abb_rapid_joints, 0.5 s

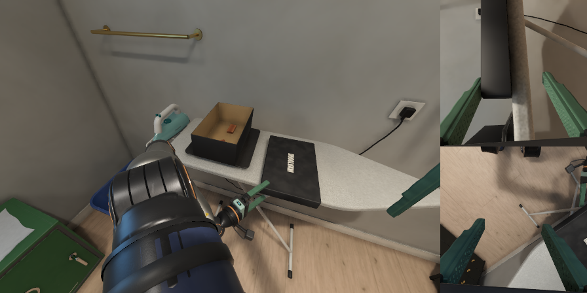R joints 123 5 -85 84 -57 100 -97, 346 36 1193, 0 0 -100, 0 100 0, 80. L joints 3 65 -73 115 -73 -82 -142, 377 340 874, 98 20 0, 1 -2 -100, 80. Torso joints 372. Camera 75 77 1402, 32 69 -64, 91 -42 0
T_ROB_R: MoveAbsJ [123.2,5.2,-85.4,84.2,-57.4,99.8,-96.7], vmax, fine, tool0;
T_ROB_R: g_MoveTo 80.0;
T_ROB_L: MoveAbsJ [3.4,65.3,-72.9,114.7,-72.5,-81.7,-141.7], vmax, fine, tool0;
T_ROB_L: g_MoveTo 80.0;
Set_torso [372.5];

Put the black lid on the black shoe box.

T_ROB_L: MoveAbsJ [3.1,71.7,-73.9,116.8,-77.0,-77.5,-136.2], vmax, fine, tool0;
